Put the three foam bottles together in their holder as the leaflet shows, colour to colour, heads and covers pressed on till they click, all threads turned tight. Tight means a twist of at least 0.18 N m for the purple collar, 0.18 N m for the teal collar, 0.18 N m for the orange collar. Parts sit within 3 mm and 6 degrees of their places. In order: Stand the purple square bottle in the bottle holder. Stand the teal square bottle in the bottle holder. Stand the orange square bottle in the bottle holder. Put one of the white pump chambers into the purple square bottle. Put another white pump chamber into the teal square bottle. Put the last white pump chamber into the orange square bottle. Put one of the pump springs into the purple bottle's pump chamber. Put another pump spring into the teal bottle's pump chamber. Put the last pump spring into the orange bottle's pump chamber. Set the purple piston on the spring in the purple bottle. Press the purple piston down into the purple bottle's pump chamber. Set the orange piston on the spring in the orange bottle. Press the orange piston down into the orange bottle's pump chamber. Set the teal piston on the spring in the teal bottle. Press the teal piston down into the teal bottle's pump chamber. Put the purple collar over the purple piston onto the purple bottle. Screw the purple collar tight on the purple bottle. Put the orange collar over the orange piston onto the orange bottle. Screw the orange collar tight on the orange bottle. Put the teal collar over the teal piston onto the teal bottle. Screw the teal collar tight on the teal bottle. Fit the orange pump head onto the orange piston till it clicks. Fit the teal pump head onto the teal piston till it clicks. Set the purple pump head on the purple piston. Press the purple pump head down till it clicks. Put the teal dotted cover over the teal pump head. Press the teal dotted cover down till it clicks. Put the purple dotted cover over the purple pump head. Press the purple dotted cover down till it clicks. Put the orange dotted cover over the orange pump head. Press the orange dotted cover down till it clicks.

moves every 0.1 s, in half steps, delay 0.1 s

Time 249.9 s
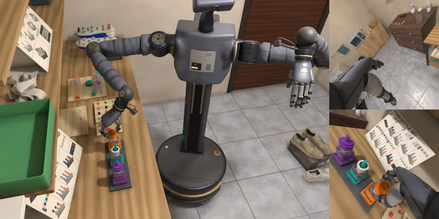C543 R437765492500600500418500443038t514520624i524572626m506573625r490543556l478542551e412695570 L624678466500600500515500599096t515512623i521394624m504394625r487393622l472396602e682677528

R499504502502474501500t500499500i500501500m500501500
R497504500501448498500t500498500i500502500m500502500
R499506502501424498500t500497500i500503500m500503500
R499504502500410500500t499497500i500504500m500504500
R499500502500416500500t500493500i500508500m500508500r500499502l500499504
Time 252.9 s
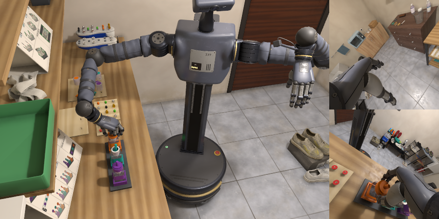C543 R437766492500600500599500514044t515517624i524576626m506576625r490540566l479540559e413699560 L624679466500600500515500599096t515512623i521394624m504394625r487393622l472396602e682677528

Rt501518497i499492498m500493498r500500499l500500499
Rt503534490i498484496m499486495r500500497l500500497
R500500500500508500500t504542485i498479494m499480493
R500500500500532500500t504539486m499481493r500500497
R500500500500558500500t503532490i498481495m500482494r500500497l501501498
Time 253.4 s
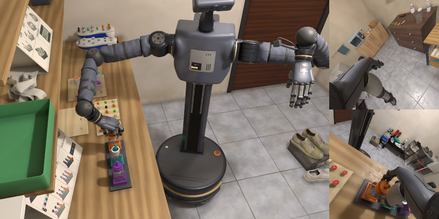C543 R437766492500600500599500512039t515520624i524574626m506574625r490540563l479540557e413698561 L624679466500600500515500599096t515512623i521394624m504394625r487393622l472396602e682677528

R499500502500580500500t503529491i498483496m500484495l501501498
R499500502500592500500t503530491r500500497l501501498
R499500502500596500500t504535488i498481495m499482494l500500498
R500500500498592499500t504539486i497479494m499480493r500501497l500500498
R500500500497576500500t505541484i497477493m499478492l500500498
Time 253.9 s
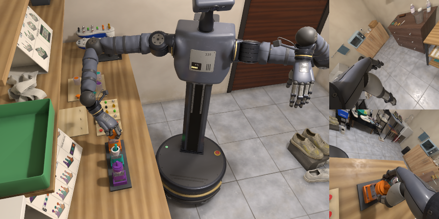C543 R437766492500600501581501442039t515520624i524573625m506574625r490540560l479541554e412691577 L624678466500600500515500599096t515512623i521394624m504394625r487393622l472396602e682677528

R500500500499564502500i497478494r500501498l500501498
R500500500500560500500t504536488i498481495m499481494r500501498
R500500500500556500500
R500500500500554500500r500501499
R500500500500554500500t504530491i498484496m500484495r499501499
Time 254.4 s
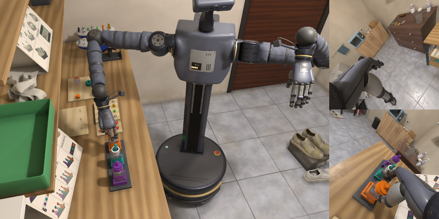C543 R437766492500600500531501405039t515520624i524573625m506574625r490542556l478542551e412685585 L624679466500600500515500599096t515512623i521394624m504394625r487393622l472396602e682677528

R500500500500556500500r499502499
R500500500500562500500
R498500499500566500500r500501500
R498500499500574500500
R498500499499586502500t503532490i498483496
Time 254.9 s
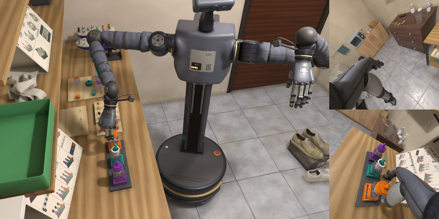C543 R437766493500600501477501403039t515520624i524573625m506574625r490543556l478542551e412686584 L624679466500600500515500599096t515512623i521394624m504394625r487393622l472396602e682677528

R498498499499588502500t504536488i498481495m500482494
R498498499500578500500t504540485i497479494m500480492e500536440
R500500497500556500500t505541484i497478494m499478492
R500498497502526501500
hold
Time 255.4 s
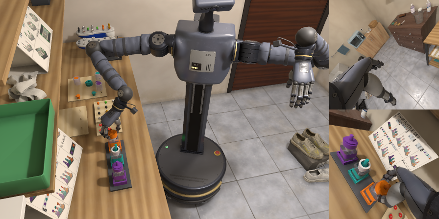C543 R437766492500600500419500441039t515520624i524573625m507574625r490543556l478542551e412695571 L624679466500600500515500599096t515512623i521394624m504394625r487393622l472396602e682677528

hold
R499502502t504534489i498482496m500483494
R500504500500496500500t501514498i499493499m500493499
R500502500500474500500t500499500i500501500m500501500
R500500500500448500500t500498500i500502500m500502500
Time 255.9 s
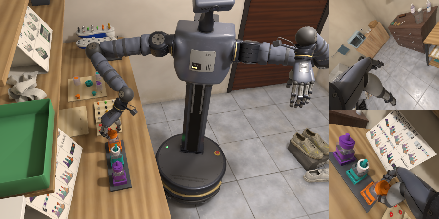C543 R437766492500600501418500443039t515520624i524573626m506574625r490543556l478542551e412695570 L624678466500600500515500599096t515512623i521394624m504394625r487393622l472396602e682677528

R499502502498424499500t500498500i500503500m500503500
R499502502498412499500t499497500i500504500m500504500
R500500503500416500500t499493500i500507500m500507500r500500503l500499503
R502498501500426500500t500495500i500504500m500504500r500498506
R500500500498434499500t500498500r500496505l501498506
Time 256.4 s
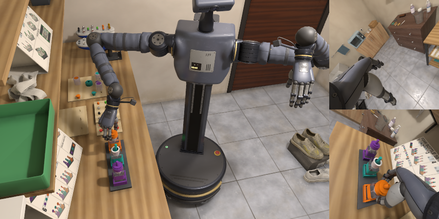C543 R437766493500600501472501404050t515514625i524579626m506579626r490543557l478541552e412687583 L624678466500600500515500599096t515512623i521394624m504394625r487393622l472396602e682677528

R498500499498440499500r500498505
R497498500498444499500r500501503l500500503
R497498500500446500500t500501500r500501503l500500502
R500500500500446500500r500500502
R503500500500442500500
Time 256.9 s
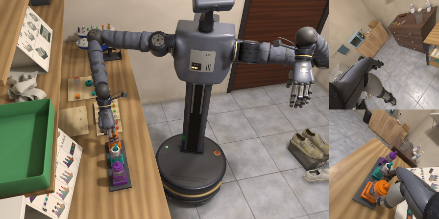C543 R437766492500600501528501404054t515512625i524581626m506581626r490541564l478540558e412685586 L624678466500600500515500599096t515512623i521394624m504394625r487393622l472396602e682677528

R501500498498440499500r500499501l500500501
R500500500498436499500
R502500501500422500500
R503500500500410500500
R501500498500404500500e503536427
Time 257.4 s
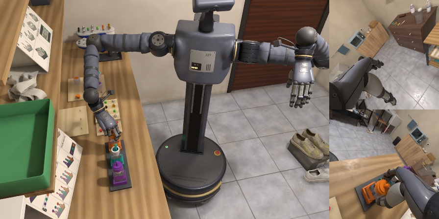C543 R437766493500600500578500437054t515512625i524581626m506581626r490540566l478539559e412690578 L624678466500600500515500599096t515512623i521394624m504394625r487393622l472396602e682677528

R501500498500406500500
R500498500500420500500
R499500502502440501500
R499500502502468501500
hold
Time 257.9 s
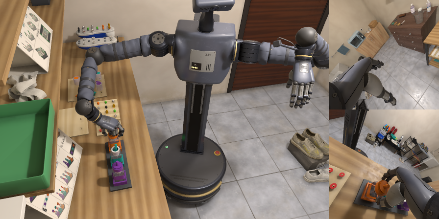C543 R437766492500600500600500510054t515512625i524581626m506581626r490540566l478539559e413699561 L624679466500600500515500599096t515512623i521394624m504394625r487393622l472396602e682677528

hold
Rt500501500i500498500m500498500
Rt500505500i500495500m500494500
hold
Rt500504500i500495500m501494500
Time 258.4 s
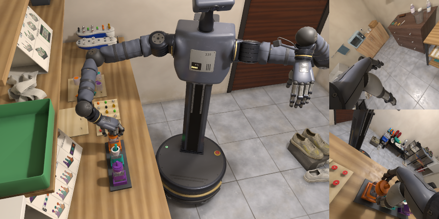C543 R437766492500600500599500514050t515514625i524579626m506579626r490540566l478539559e414699560 L624679466500600500515500599096t515512623i521394624m504394625r487393622l472396602e682677528

R500500500t500504500i500494500m501494500
Rt500504500i500494500m500499500
Rt500503499i500498499m500498499
Rt501520496i499491498m499491497r500500498l501500499
Rt503532491i498485496m499484494r500500497l501500497
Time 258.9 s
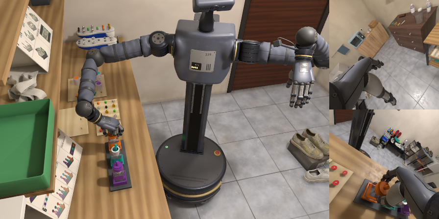C543 R437766492500600500599500514042t515517625i524574626m506574626r490540566l478539559e414699560 L624679466500600500515500599096t515512623i521394624m504394625r487393622l472396602e682677528

Rt503533490i498484496m499483494
Rt503533490i498483496m500483494r500500497l501500497
R500500500500518500500t502533489r500500497l501500498
R500500500500546500500t502534489i498482495m500483494l500500498
R500498500500570500500m500482493r500500497l500500498
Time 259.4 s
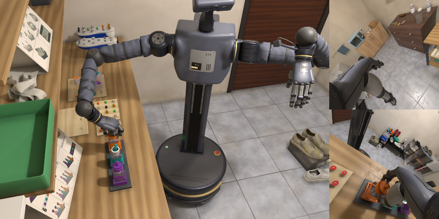C543 R437766492500600501600500508039t516520624i524573625m506573625r490540561l479540556e413699561 L624679466500600500515500599096t515512623i521394624m504394625r487393622l472396602e682677528

R499500502499586502500t503537487i497480495m500481493l500500498
R499500502499594502500t504540485i497479494m500480492r500501497l500501498
R499500502498596499500l500501498
R500500500498586499500
R500500500500570500500
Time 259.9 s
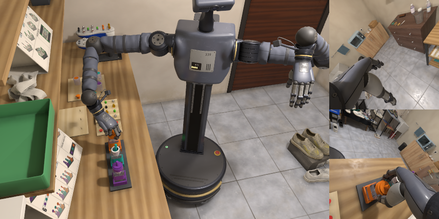C543 R437766492500600501576501435038t515520624i524573625m506573625r490541558l479540553e412690579 L624679466500600500515500599096t515512623i521394624m504394625r487393622l472396602e682677528

R500500500500560500500r500501499l500501499
R500500500499558502500
R502500501500556500500
R502500501500554500500r499501499
R500500500500554500500
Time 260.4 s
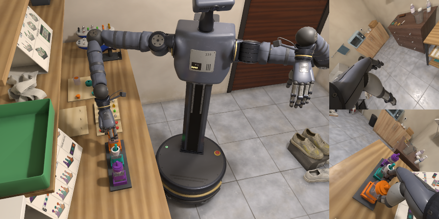C543 R437766493500600501526501404038t515520624i524573625m506573625r490541556l478542551e412685585 L624679466500600500515500599096t515512623i521394624m504394625r487393622l472396602e682677528

R498498499500558500500
R498498499500564500500
R498498499499568502500
R498498499499580502500
R500498497500590500500
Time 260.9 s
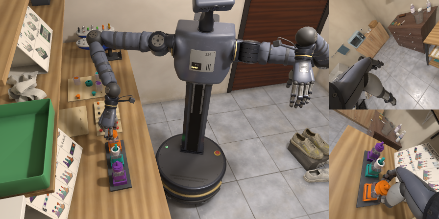C543 R437766493500600501470501404038t515520624i524573625m506573625r490542556l478542551e412687583 L624679466500600500515500599096t515512623i521394624m504394625r487393622l472396602e682677528

R500498497500584500500e498540439
R498500499499568502500
R498500499500540503500
R500500500502516501500
hold
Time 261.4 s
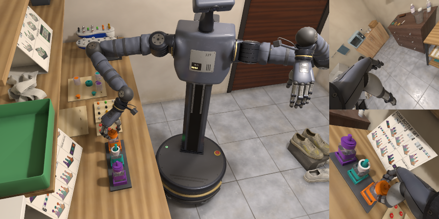C543 R437766492500600500418500442038t514520624i524573625m506573625r490542556l478542551e412695571 L624679466500600500515500599096t515512623i521394624m504394625r487393622l472396602e682677528

hold
R497502500t504533490i498483496m500483495r500501500
R500504500500496500500t501513498i499493499m500493499
R500502500500474500500t500499500i500501500m500501500r500499500
R499502502500446500500t500498500i500502500m500502500r500499500
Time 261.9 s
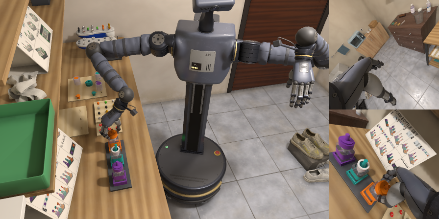C543 R437766492500600500418500443039t515519624i524573625m506574626r490543556l478542551e412696570 L624679466500600500515500599096t515512623i521394624m504394625r487393622l472396602e682677528

R499500502500424500500t499498500i500503500m500503500
R500500503500412500500t499497500i500504500m500504500
R500500500498416499500t499493500i500507500m500508500r500499502l500500502
R500500500498426499500t500495500m500505500r500499506l500499503
R500498500500434500500t500498500i500502500m500502500r500499505l501498506
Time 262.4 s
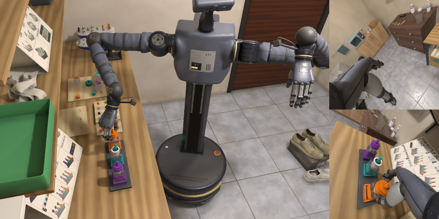C543 R437767493500600501472501404050t514514625i524579625m506579626r490541556l478542551e412687583 L624678466500600500515500599096t515512623i521394624m504394625r487393622l472396602e682677528

R500498500500440500500t501501500
R500500500498444499500r500500502l500500503
R498500499498446499500r500500502l500500502
R498500499500446500500r500500502
R500500500500442500500r500500502
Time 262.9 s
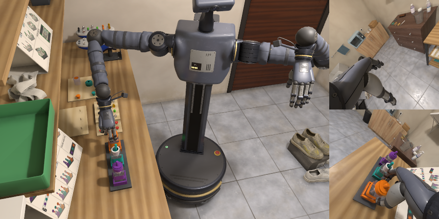C543 R437767492500600501527501404054t515512625i524581625m506581626r490540563l478540558e412685585 L624679466500600500515500599096t515512623i521394624m504394625r487393622l472396602e682677528

R502500501500440500500r500500502l501500501
R503498500498436499500r500500502
R503498500498422499500l500499501
R500500500500408500500
R500500500500404500500e503538427
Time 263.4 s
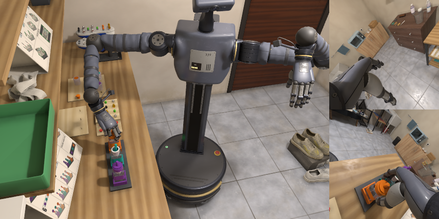C543 R437766492500600500578500437054t515512625i524581625m506581626r490540566l479539559e412690578 L624678466500600500515500599096t515512623i521394624m504394625r487393622l472396602e682677528

R501500498500408500500
R500500500500420500500
R499502502502438501500
R500500500502468501500
hold
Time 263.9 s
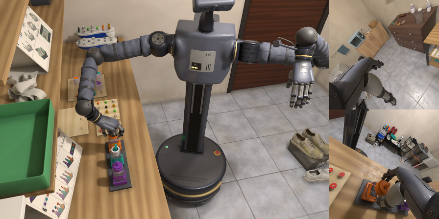C543 R437767492501600500600500510054t515512625i524581625m506581626r490540566l478539560e413699561 L624679466500600500515500599096t515512623i521394624m504394625r487393622l472396602e682677528

R499500502
hold
hold
Rt500502500i500498500m500498500
Rt500505500i500495500m500495500
Rm500494500
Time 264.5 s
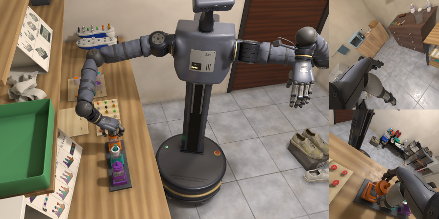C543 R437766492500600500599500513053t515513625i524581625m506581626r490540566l478539560e414699560 L624679466500600500515500599096t515512623i521394624m504394625r487393622l472396602e682677528

Rt500505500i500495500m500494500
Rt500504500i500495500m500494500
Rt499500500i500495500m500499500
Rt500502500i499499500m500498499
Rt501520496i499492498m500491497r500500499l501501498
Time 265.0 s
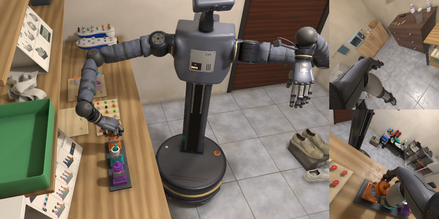C543 R437766492500600500599500513042t515517625i524574626m506574626r490540566l478539560e414699560 L624679466500600500515500599096t515512623i521394624m504394625r487393622l472396602e682677528

Rt503535489i498485496m500483494r500500497
Rt504542484i498480494m500479492l501501497
Rt504540485r500500497
R500500500500518500500t504540485i497478494m499477492r500500497l500500498
R500500500500544500500l500500498
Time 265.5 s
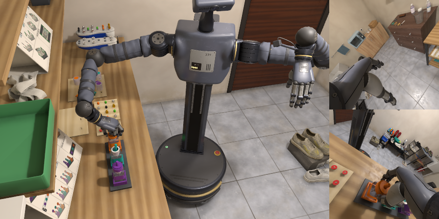C543 R437767492500600500599500513038t515520624i525573625m506574625r490540563l479540557e414699560 L624679466500600500515500599096t515512623i521394624m504394625r487393622l472396602e682677528

R502498501500568500500r500500497l500500498
R500500503499586502500
R499500502499596502500t505541484r500501497l500501498
R500500500500596500500
R500500500498584499500
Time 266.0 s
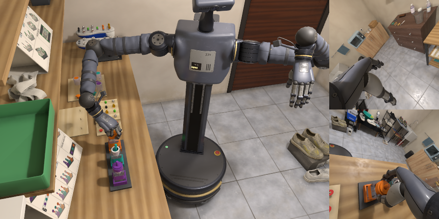C543 R437767492499600501586501449038t515520624i524573625m505573625r490540559l479540554e412692575 L624678466500600500515500599096t515512623i521394624m504394625r487393622l472396602e682677528

R500500500497570500500r500501498l500501498
R500500500500562500500
R500500500500558500500
R500500500500556500500t504541484i497478494r499501499
R500500500500554500500
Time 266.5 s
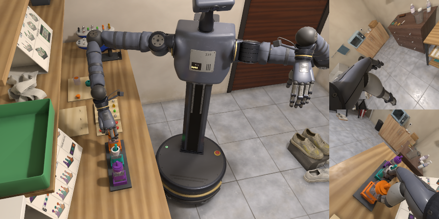C543 R437767492500600500536500407038t515520624i524573625m505573625r490542556l478542551e412685585 L624679466500600500515500599096t515512623i521394624m504394625r487393622l472396602e682677528

R500500500500554500500
R500500500500558500500
R498500499500564500500
R498498499500568500500
R498498499499580502500
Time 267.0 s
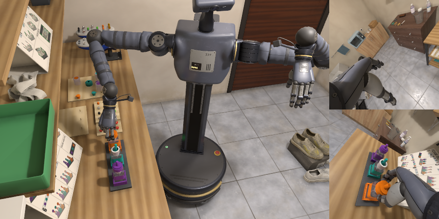C543 R437767493500600501489501401038t515520624i524573625m505573625r490542556l478542551e412686584 L624679466500600500515500599096t515512623i521394624m504394625r487393622l472396602e682677528

R498500499499590502500
R498500499500584500500e500540438
R500498497500568500500
R500498497502540501500
R499500502502516501500
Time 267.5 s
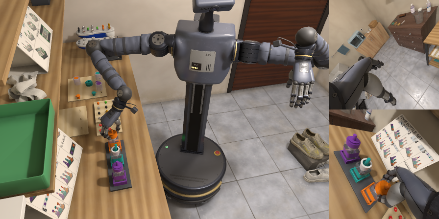C543 R437766492500600499422500438038t514520624i524573625m505573626r489542556l478542551e412695572 L624679466500600500515500599096t515512623i521394624m504394625r487393622l472396602e682677528

R499500502
hold
hold
R498502499t504534489i498482496m501482494r500501500
R498502499500496500500t501513498i499493499m500493498
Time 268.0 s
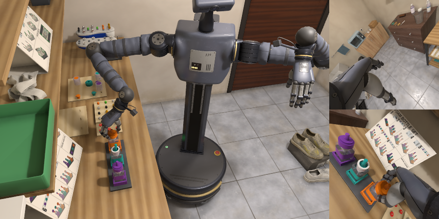C543 R437766492500600500417500444038t514520624i524573625m505574626r489542556l478542551e412696570 L624678466500600500515500599096t515512623i521394624m504394625r487393622l472396602e682677528

R500502500500474500500t500499500i500501500m500501500r500499500
R499500502500446500500t500498500i500502500m499502500r500499500
R499500502500424500500t500498500i500503500m500503500
R500502503500412500500t499497500i500504500m500504500
R500500503500416500500t500492500i500509500m501507500r500498502l500500502
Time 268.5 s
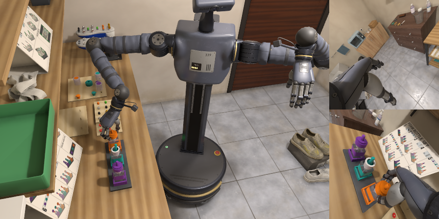C543 R437767492500600501443501418044t515517625i524576626m505576626r490542556l478542551e412691578 L624679466500600500515500599096t515512623i521394624m504394625r487393622l472396602e682677528

R500500500498426499500t500495500i500506500m501504500r500499506l500499503
R500500500498434499500t501498500i500502500r500499505l500499503
R500500500498440499500l501498505
R498498499498444499500r500500502
R497500500500446500500t500501500r500500502l501499504
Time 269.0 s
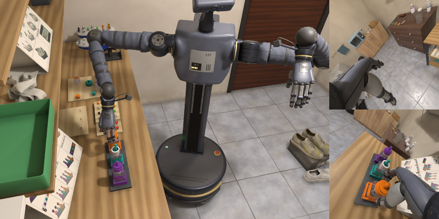C543 R437767492500600501507501400055t515512625i524582626m506581626r490540561l478540555e412685586 L624679466500600500515500599096t515512623i521394624m504394625r487393622l472396602e682677528

R500500500500444500500r500500502
R503500500500442500500r500500502
R501498498500442500500r500500502l500500501
R500498500498436499500r500500502
R502500501498422499500
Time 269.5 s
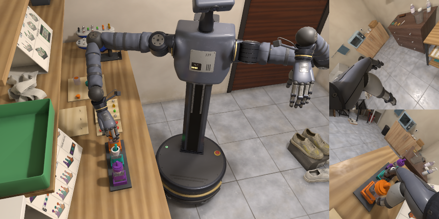C543 R437767492500600501557501418054t515512625i524581626m506581626r490540564l479539559e412688582 L624679466500600500515500599096t515512623i521394624m504394625r487393622l472396602e682677528

R502500501500408500500
R501500498500404500500e503536427
R501500498500408500500
R500500500500420500500
R499500502502438501500
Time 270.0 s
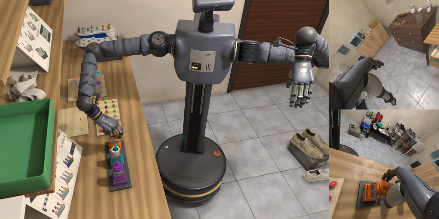C543 R437767492500600500599499485054t515512625i524581626m506581626r490540566l478539559e412696567 L624678466500600500515500599096t515512623i521394624m504394625r487393622l472396602e682677528

R500500500502468501500
R500502500502490501500
R499500502
hold
Rt500505500i500495500m501494500
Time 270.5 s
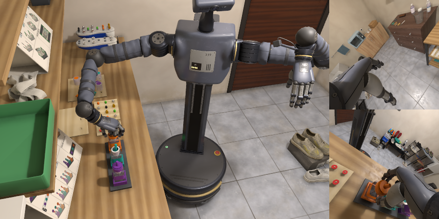C543 R437767492500600501599500514054t515512625i524581626m506581626r490540566l478539559e414699560 L624679466500600500515500599096t515512623i521394624m504394625r487393622l472396602e682677528

hold
Ri500495500m500494500
Rt500504500i500494500m500494500
Rt500504500i500494500m500498500
Rt500500499i500497500m500499499
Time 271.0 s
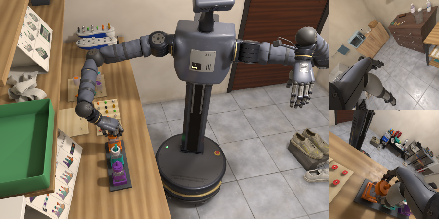C543 R437767492500600501599500514043t515516625i524574626m506574626r490540566l478539559e414699560 L624679466500600500515500599096t515512623i521394624m504394625r487393622l472396602e682677528

Rt501512498i499494499m500493498r500500499
Rt502528493i498487497m499485495r500500497l501500498
Rt504542485i498480494m499479492
Rt504542485i498479494r500500497l501500497
R500500500500508500500t504542484i498478493m500478491r500500497
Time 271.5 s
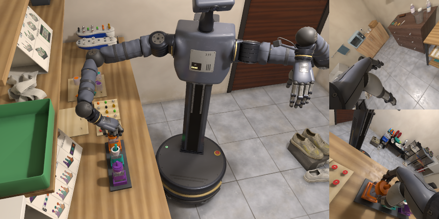C543 R437767492500600501599500514039t515519624i524573626m506573625r490540563l479539558e414699560 L624679466500600500515500599096t515512623i521394624m504394625r487393622l472396602e682677528

R500500500499532502500m500478492l501500498
R502500501499558502500r500500497l500500498
R500500503500580500500l500500498
R499500502500592500500
R499500502498596499500t506542484r500501498l500501498
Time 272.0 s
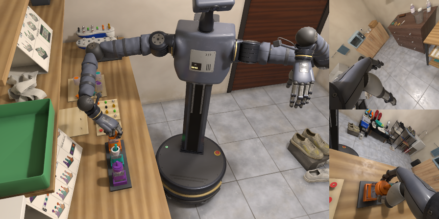C543 R437767492499600501594501466039t514519624i525573625m507573625r490540559l479539554e412695569 L624679466500600500515500599096t515512623i521394624m504394625r487393622l472396602e682677528

R500500500497592500500
R500500500500578500500
R500500500500566500500r500501498l500501498
R500500500500560500500t506537487i497480495m498480493
R500500503500556500500t505530491i497484496m498484494
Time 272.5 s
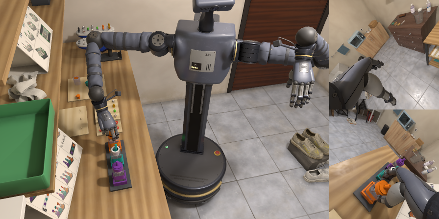C543 R437767492500600501551501414039t514519624i525572625m507573625r490541557l478541552e412687583 L624679466500600500515500599096t515512623i521394624m504394625r487393622l472396602e682677528

R502500501500554500500m499484495r500501499l500501499
R500500500500554500500r499502499
R500500500500556500500t503532491i497483496m500484495
R500500500500562500500
R498500499499566502500
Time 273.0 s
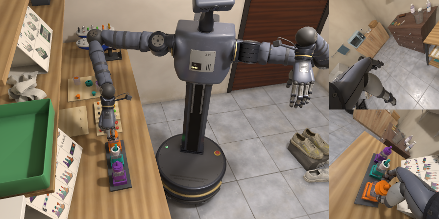C543 R437767493500600501495501400039t516519624i524573625m506573625r490543555l478542551e412685585 L624679466500600500515500599096t515512623i521394624m504394625r487393622l472396602e682677528

R498500499499574502500t503535489i498482495m500483494
R498498499500586500500t504539486i498480494m500481493
R500498497500588500500t504542484i498478493m499479492
R500500497500578500500m499479492e501538439
R500500500500556500500
